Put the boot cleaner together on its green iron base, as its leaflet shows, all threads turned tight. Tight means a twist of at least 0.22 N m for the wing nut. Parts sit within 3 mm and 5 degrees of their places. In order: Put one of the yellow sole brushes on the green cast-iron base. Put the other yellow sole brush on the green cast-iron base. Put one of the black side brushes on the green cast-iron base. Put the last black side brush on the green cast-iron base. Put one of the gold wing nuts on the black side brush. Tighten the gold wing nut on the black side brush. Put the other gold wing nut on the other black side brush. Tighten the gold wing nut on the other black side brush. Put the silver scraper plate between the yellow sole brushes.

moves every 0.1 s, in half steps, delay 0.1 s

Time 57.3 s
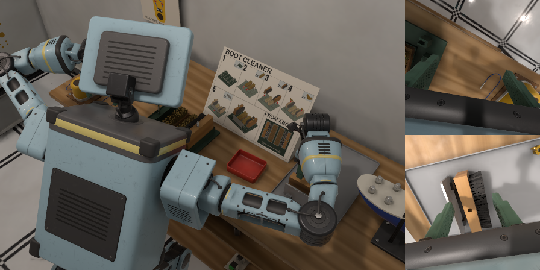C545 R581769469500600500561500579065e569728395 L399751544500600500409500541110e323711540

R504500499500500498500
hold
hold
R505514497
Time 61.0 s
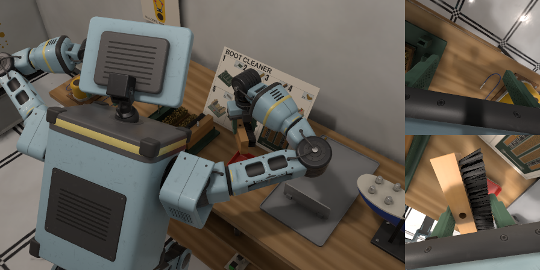C545 R528754505500600500599500514053e572716444 L399751544500600500409500541110e323711540

R408494561502536500500e457476599
R410496562500536502500e452478592
R410498560500536502500e444480589
R411498558502534502500e442482580
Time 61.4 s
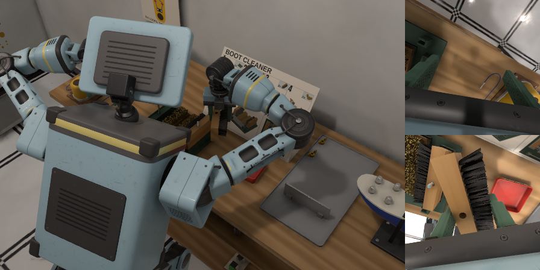C545 R508753518500600500599500486053e563711466 L399751544500600500409500541110e323711540

R410496560502534500500e432478579
R412496560500534500500
R410496562500536502500
R410498562502536502500
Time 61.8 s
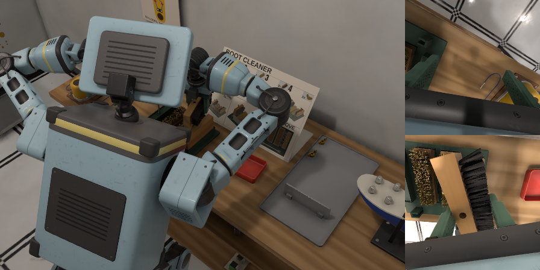C545 R488753532501600500592499461053e547706484 L399751544500600500409500541110e323711540

R415498558502532500500
R424498551502528500500
R440498540502522500500
R464498525
